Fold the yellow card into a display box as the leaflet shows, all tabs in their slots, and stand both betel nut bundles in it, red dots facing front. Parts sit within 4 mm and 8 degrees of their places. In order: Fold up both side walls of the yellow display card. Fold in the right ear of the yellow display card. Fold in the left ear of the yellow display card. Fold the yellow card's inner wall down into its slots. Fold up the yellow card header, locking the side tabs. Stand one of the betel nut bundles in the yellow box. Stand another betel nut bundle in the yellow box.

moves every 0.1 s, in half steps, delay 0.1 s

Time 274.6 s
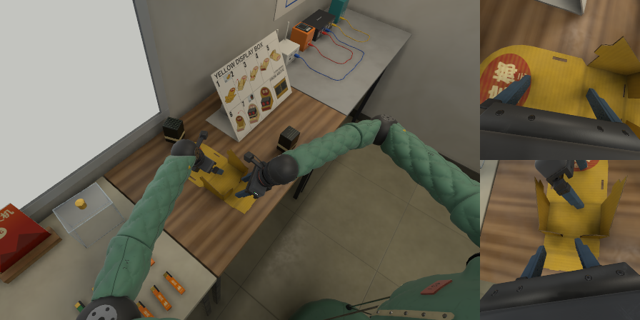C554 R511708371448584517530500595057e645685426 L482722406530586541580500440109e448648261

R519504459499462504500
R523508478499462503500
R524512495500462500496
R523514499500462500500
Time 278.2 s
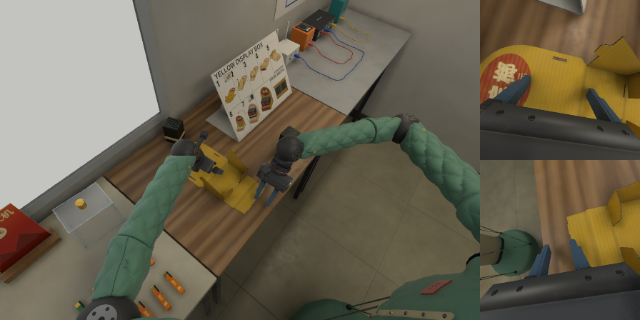C554 R531719364466582454419500559038e668685429 L482722406530586541580500440109e448648261

R496518501
R493504504
R491488505507500508500
R490476507514500519500
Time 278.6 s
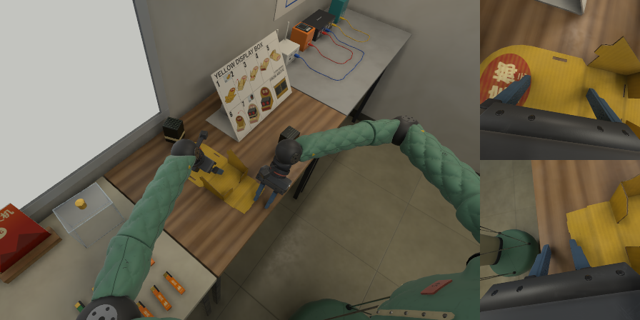C554 R530721365466582454419499559038e668687429 L482722406530586541580500440109e448648261

R486470510518500526500
R483468514520500530500e516490504
R475466520522500531500
R464466526522500529500
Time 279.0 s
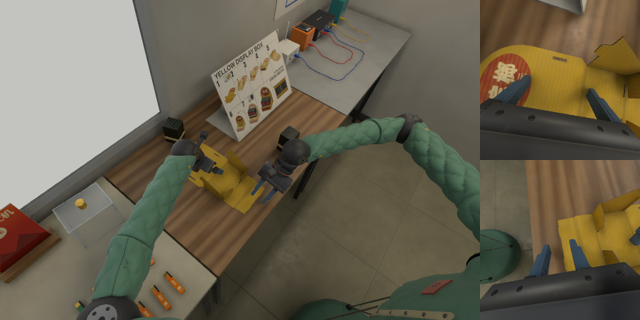C554 R526715367450579466422475557038e671685429 L482722406530586541580500440109e448648261

R455474531522500529500
R452484534522500529500
R454496535522500529500
R459504531519500528500
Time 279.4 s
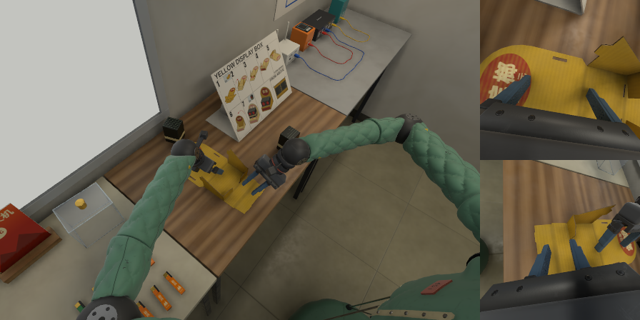C554 R516711374433571478430450550038e670685429 L482722406530586541580500440109e448648261

R468504525512500519500
R473498521508502512488
R481498514507502510500
R492500507507500510482
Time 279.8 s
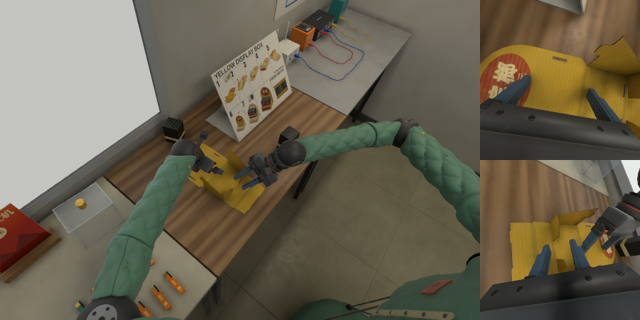C554 R509712380424564485437437546029e670689428 L482722406530586541580500440109e448648261

R497502503507500510500
R498500501507500510500
R500500500504500507500
hold
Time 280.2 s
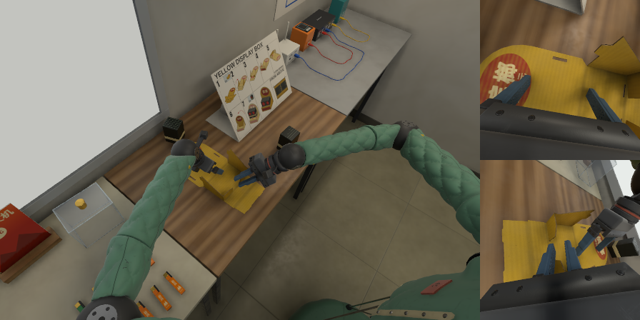C554 R508712381420559487442430542020e671692427 L482722406530586541580500440109e448648261

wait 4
R500500500
hold
hold
hold
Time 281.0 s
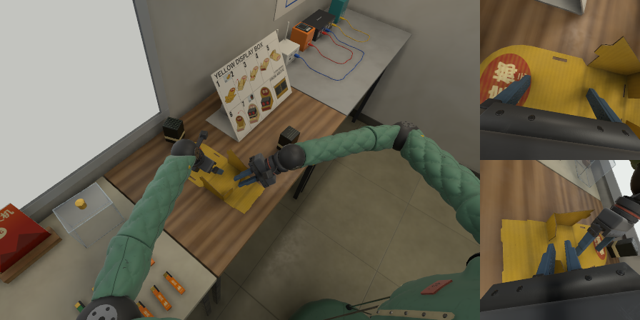C554 R508712381420558488443430542020e671693427 L482722406530586541580500440109e448648261

R501500497499500496497
R501502497493500490496e485484505
R499504498490500486500
R500504500488500483500
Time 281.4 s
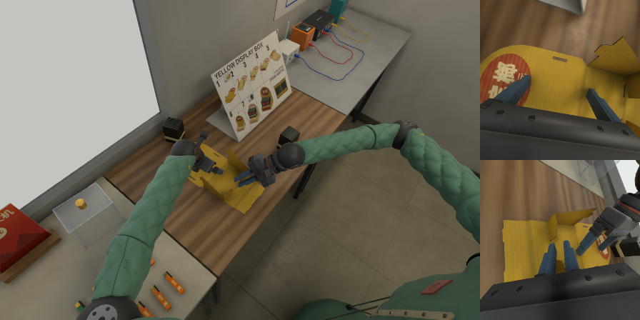C554 R508713381423562486439434544016e670692427 L482722406530586541580500440109e448648261

R498502501485500478500
R498504501482500476500
R500504500483500478500
R500502500485500479500
